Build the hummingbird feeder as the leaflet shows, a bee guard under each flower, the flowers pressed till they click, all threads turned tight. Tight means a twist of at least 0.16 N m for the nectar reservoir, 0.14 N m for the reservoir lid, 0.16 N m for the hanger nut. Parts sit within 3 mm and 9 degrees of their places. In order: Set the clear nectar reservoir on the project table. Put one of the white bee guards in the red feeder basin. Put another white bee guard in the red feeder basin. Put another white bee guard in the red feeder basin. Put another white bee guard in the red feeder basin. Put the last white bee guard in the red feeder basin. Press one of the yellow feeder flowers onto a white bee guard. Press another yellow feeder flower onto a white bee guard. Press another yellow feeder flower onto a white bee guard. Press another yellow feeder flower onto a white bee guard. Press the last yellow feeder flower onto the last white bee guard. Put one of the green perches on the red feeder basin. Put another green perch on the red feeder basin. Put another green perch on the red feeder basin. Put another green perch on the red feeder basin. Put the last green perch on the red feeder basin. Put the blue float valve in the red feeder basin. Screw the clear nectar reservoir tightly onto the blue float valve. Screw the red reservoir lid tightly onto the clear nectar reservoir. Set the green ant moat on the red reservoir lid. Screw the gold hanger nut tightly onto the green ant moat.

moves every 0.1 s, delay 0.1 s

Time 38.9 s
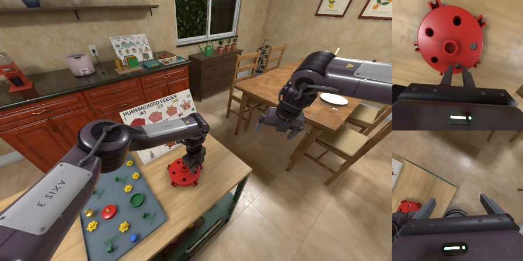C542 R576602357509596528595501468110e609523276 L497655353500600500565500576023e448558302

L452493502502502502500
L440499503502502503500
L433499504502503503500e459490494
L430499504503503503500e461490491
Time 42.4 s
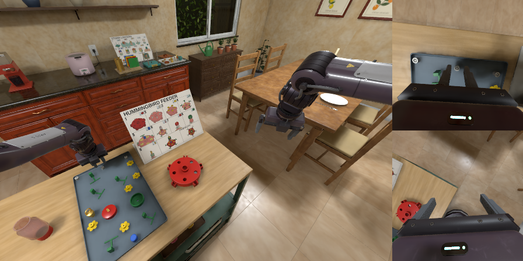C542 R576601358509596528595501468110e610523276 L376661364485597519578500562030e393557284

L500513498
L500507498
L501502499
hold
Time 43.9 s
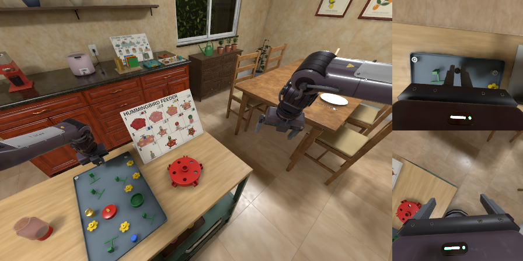C542 R576602357509596528595500468110e610523276 L378656364484597520579500562014e392556283

L544473501e509483507
L556486502499499500500e516492514
L562496502e521498518
L565500502
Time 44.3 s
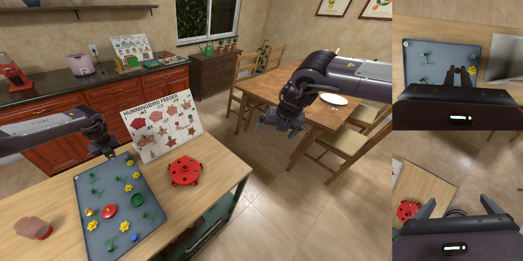C542 R576601358509596528595501468110e610523277 L399646365484597520578500562014e393549284

L564500502
L564500502
L564500502
L564499502
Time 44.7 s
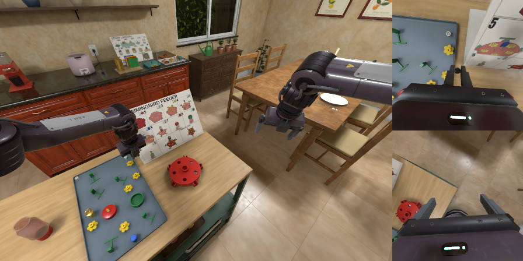C542 R576602357509596528595501468110e610523276 L428647367484597519578501562014e404549292

L563499502
L564499503
L562500502e550504514
L556502501
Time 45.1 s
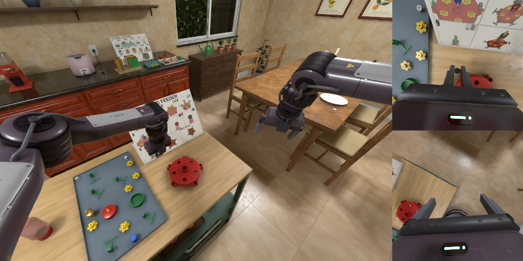C542 R576602357509596528595501468110e609523276 L456647368484597519578500562014e422552300

L548504502
L533511500
L518515499
L507514499
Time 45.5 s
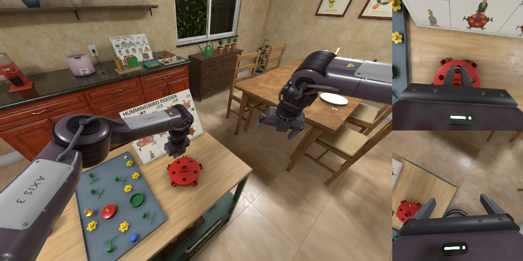C542 R576601357509596528595501468110e609523276 L475650369484597519578501562014e440555303

L501510499
L498504499
hold
hold
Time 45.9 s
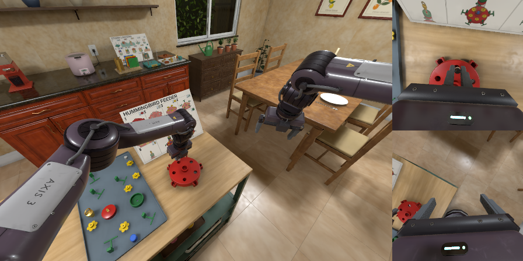C542 R576601357509596528595501468110e609523276 L476654369484597519578500562014e443558303

hold
hold
L498499498
L497499498
hold
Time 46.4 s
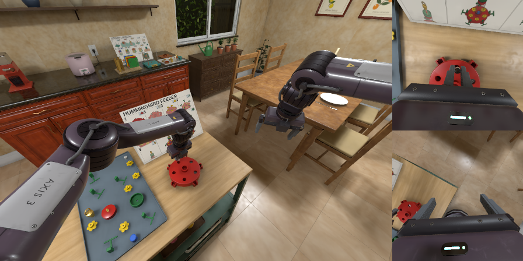C542 R576601357509596528595501468110e609523276 L476654369484597519578500562014e443558303

hold
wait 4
L499501498
L499504497
L498508497
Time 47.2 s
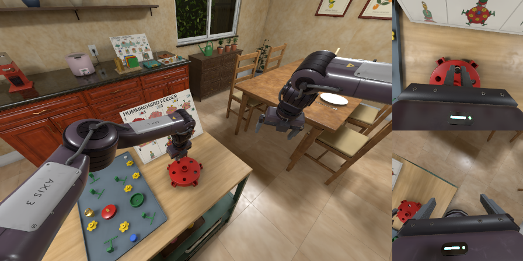C542 R576601357509596528595501468110e609523276 L476655369484597519578500562014e443558303

L498510498
L499510498501500499500
L499509498
L499505498
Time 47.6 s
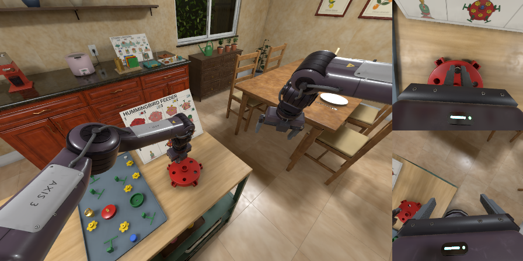C542 R576601357509596528595501468110e609523276 L476659368485597520578500562014e443561302

L499502499500500500509
hold
hold
hold
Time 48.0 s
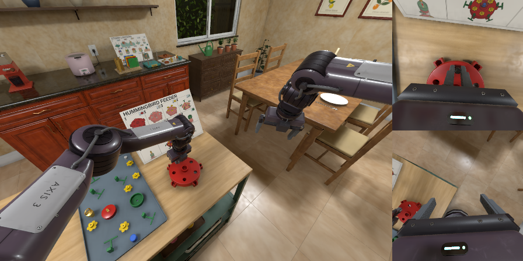C542 R576601357509596528595501468110e609523276 L475661369485597520578500562014e443562302

hold
hold
hold
hold
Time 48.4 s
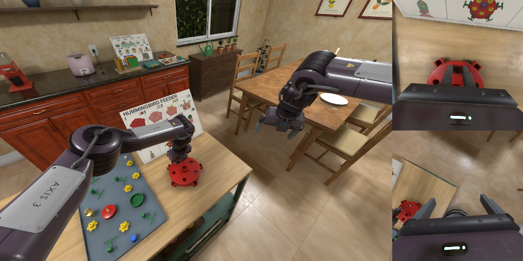C542 R576601357509596528595501468110e609523276 L476661369485597520578500562023e443562302

L499491498
L498483498500501500500
L492477497501503501500
L484477494502507501507
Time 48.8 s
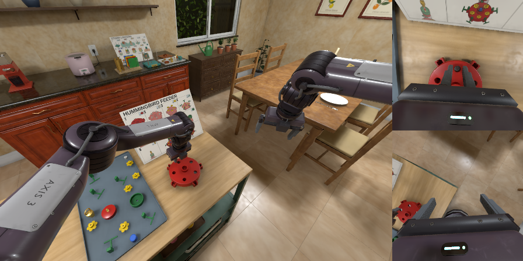C542 R576601357509596528595501468110e609523276 L475656368485597520579500561023e442560302

L470485490503514502500
L456495487505520503500
L446499484506525503500e438482482
L441499482507528502500
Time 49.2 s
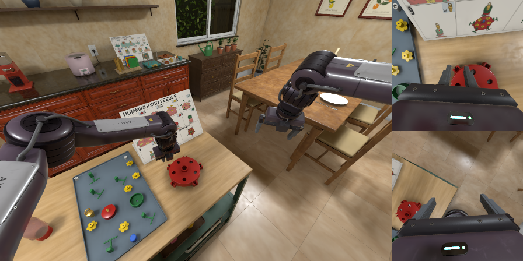C542 R576601357509596528595501468110e609523276 L460651365487595530592500540030e423552300

L441498482508529501500
L443499484508530501500e434500453
L444499490509530500500e439514446
L444499497509530499500e450520445
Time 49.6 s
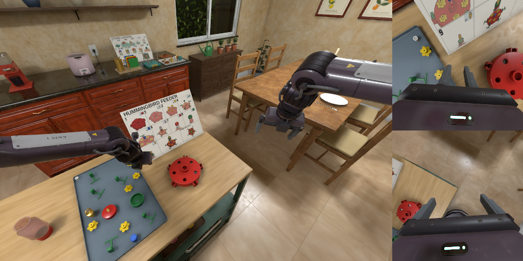C542 R576602358509596528595501468110e610523276 L435651358502590544600500496030e393547284

L444498509508530498500e469515459
L447499520508529498500e487508482
L458499532507525497500e504505509
L468500542506521497500
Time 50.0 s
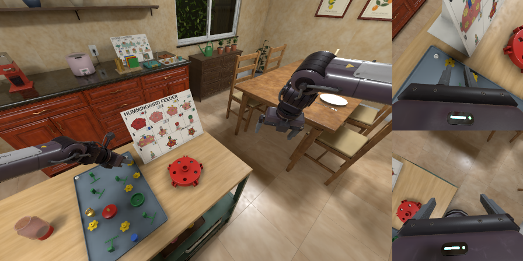C542 R576601358509596528595501468110e610523277 L411650365526583549589500454030e378553266

L479502541504516498500
L486506530503511499500
L493506517502506499500
L497504505
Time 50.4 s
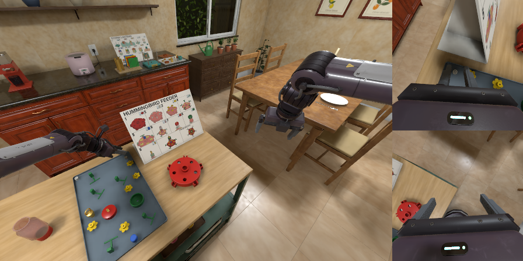C542 R576602357509596528595500468110e610523276 L402653380539580546576500435030e387558277

L500502499
hold
hold
hold
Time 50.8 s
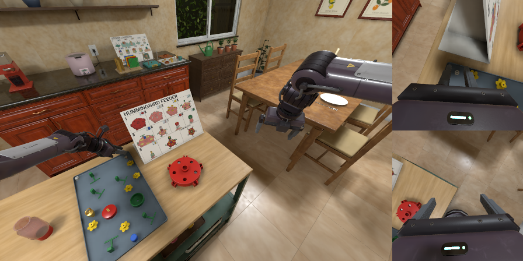C542 R576601358509596528595501468110e610523276 L402654381540579546576500435030e389561280

hold
hold
hold
L502498498
hold
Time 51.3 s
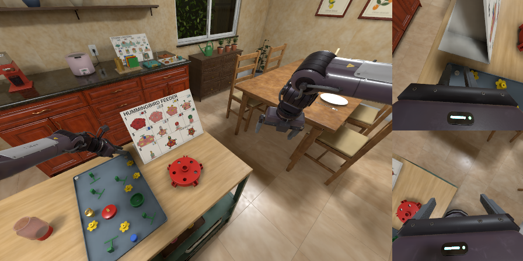C542 R576601357509596528595500468110e610523276 L402654381539580546576500435030e389561280

hold
hold
L500502498
L501506498
L501511498
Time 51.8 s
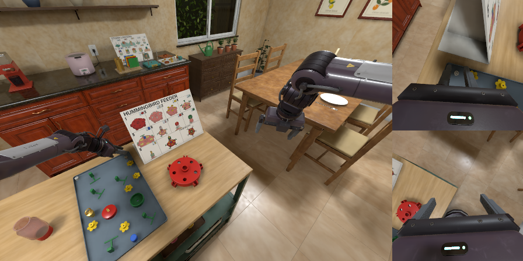C542 R576601358509596528595501468110e610523276 L402654381539580546576500435030e389561280

L501516499500499500500
L500519498
L501518498500500500482
L500513498
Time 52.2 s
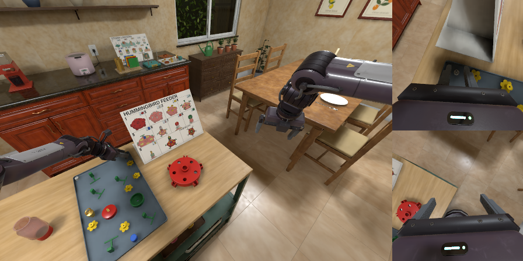C542 R576601358509596528595501468110e610523276 L403661381539580546577500436030e391566281

L500507499
L501503499
hold
hold
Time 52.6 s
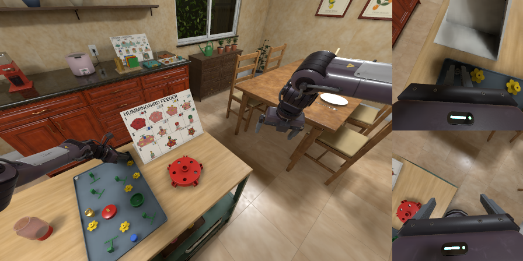C542 R576601357509596528595501468110e610523276 L402665381539580546576500435014e393569282

hold
L500492498
L501483497
L504469493
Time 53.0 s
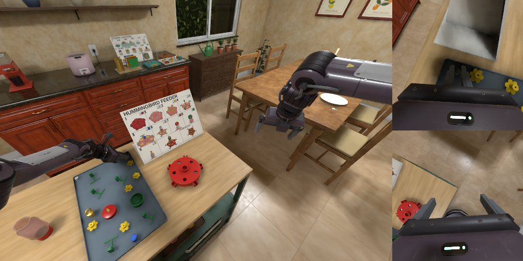C542 R576602358509596528595500468110e610523276 L403663381539580546576500436014e393568282

L510463485
L519469473
L529482463e477487473
L539492462e482497476
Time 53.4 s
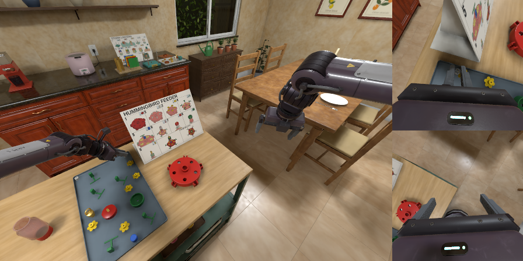C542 R576601357509596528595501468110e610523276 L409651372539580546577500436014e384557274

L547497466e490499484
L553500471500500500500e496500495
L556500476e501502503
L557499479e506502511
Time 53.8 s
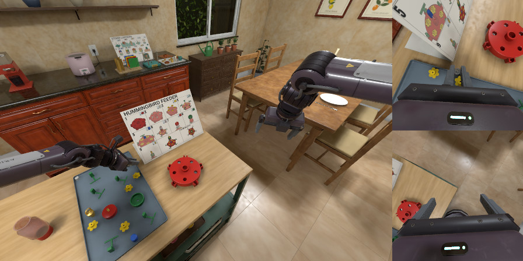C542 R576601358509596528595500468110e610523277 L430649358538580547577500436014e378555265

L558499482
L558500484
L558500485
L558499486
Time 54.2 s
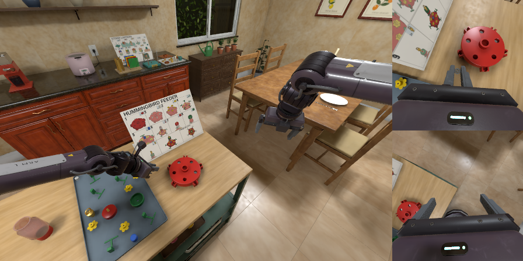C542 R576602358509596528595501468110e610523277 L455650351539580547577500436014e381556271

L557500487e526503530
L552500488
L544502489
L531506491
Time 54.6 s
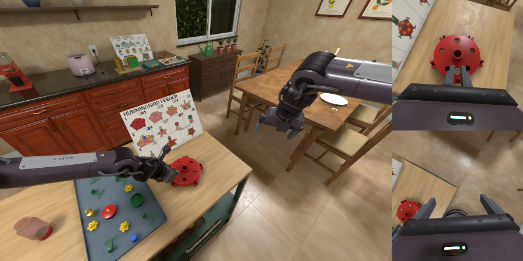C542 R576602358509596528595501468110e609523277 L479650346539580546577500436014e391558282

L518508495
L507507497
L501504499
hold
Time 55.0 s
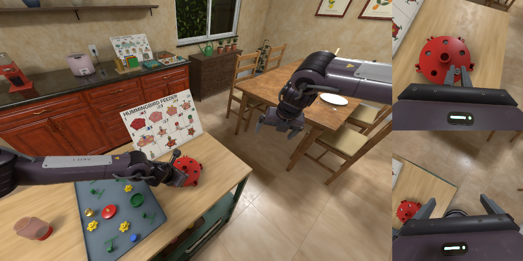C542 R576602358509596528595501468110e609523277 L487653344539580546577500436014e397562287

L499500499
hold
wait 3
L498499499
L498500500
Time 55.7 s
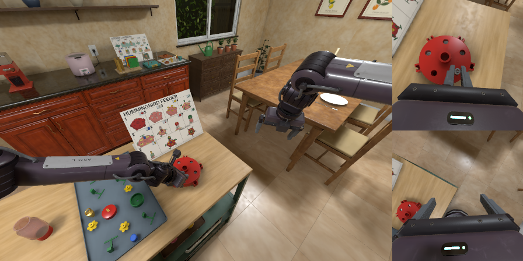C542 R576602358509596528595501468110e609523277 L487654344539580546577500436014e397562287

hold
hold
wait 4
L499501498
L500503498
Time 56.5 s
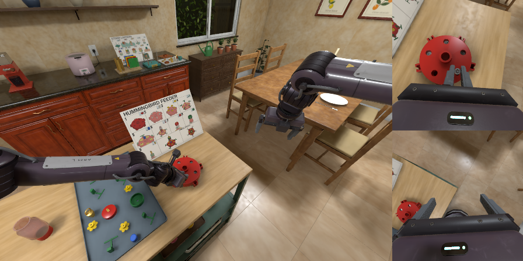C542 R576602358509596528595501468110e609523277 L486654344539580546577500436014e397562287

L500507499500501500500
L500509499
L499509499
L499508499
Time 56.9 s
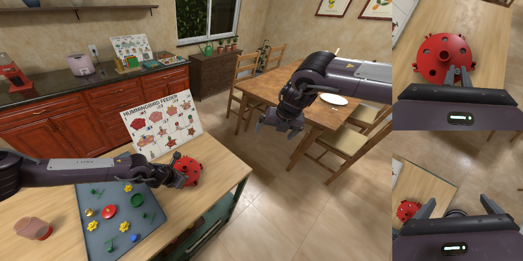C542 R576602358509596528595501468110e609523277 L487657344539580546576500435014e397564287

L500505498
L500502498500500500509
L499500499
hold
hold
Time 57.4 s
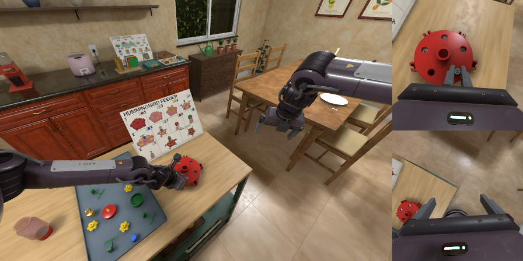C542 R576602358509596528595501468110e609523277 L487660344539580546576500435014e398565287

hold
hold
hold
hold
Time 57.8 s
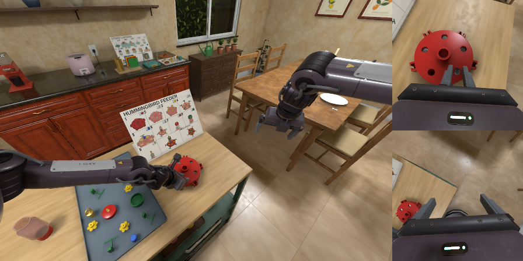C542 R576602358509596528595501468110e609523277 L487660344539580546576500435023e398565287

L499498499
L499492499
L498484499
L493476499500499500500
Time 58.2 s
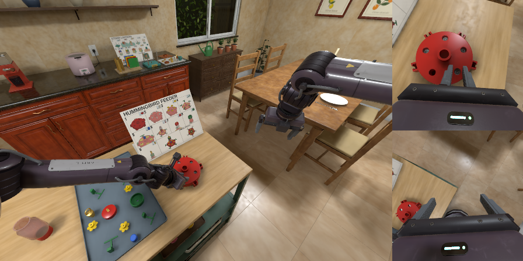C542 R576602358509596528595501468110e609523277 L486657344539580546576500435023e398564287

L483473499499498501500
L468482500498498501500
L454493501497497502500e478488481
L442499501496495503500e479490477
